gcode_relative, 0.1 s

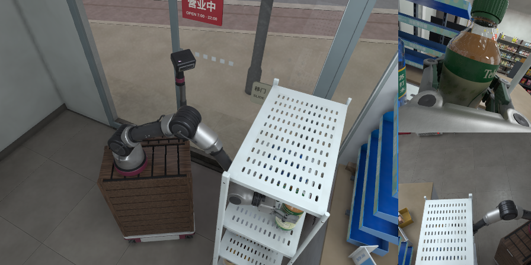R 687 663 1024, 38 92 -1, 92 -38 0, 74. Camera 1184 227 2058, -68 5 -73, 8 100 0

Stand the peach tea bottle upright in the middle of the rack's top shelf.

G91 G1 X0.2 Y-0.1 Z4.1 A0.0 B0.0 C0.0 S67.5
